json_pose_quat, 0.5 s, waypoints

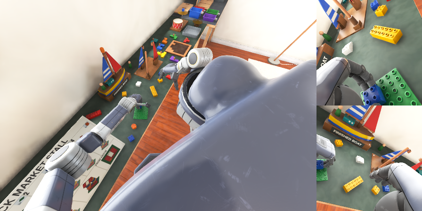R 322 -397 246, 0 0 -100, 100 0 0, 96, tips 15 -12 123, 21 106 124, 4 106 125, -13 107 122, -28 104 102. L 451 -255 26, 2 -3 -100, -63 78 -4, 25, tips 16 -26 124, 24 -66 125, 7 -66 124, -10 -43 56, -22 -41 51. Base. Camera 75 -48 725, 34 -37 -87, -73 -68 0
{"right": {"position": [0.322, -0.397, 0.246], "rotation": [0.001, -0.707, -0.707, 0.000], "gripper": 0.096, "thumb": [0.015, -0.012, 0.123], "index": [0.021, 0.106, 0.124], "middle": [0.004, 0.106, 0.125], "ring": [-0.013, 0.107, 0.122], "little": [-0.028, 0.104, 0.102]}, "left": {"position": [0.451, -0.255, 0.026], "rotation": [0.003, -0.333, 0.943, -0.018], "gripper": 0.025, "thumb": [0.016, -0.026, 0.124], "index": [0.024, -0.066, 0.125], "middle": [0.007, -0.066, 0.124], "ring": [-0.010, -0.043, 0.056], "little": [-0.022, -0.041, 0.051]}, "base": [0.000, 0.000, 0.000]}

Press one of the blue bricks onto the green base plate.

{"right": {"position": [0.323, -0.399, 0.245]}, "left": {"position": [0.448, -0.254, 0.026], "rotation": [0.003, -0.331, 0.944, -0.013], "thumb": [0.016, -0.025, 0.124], "index": [0.024, -0.068, 0.125], "middle": [0.007, -0.068, 0.124], "ring": [-0.010, -0.042, 0.056], "little": [-0.021, -0.040, 0.052]}, "base": [0.000, 0.000, -0.001]}
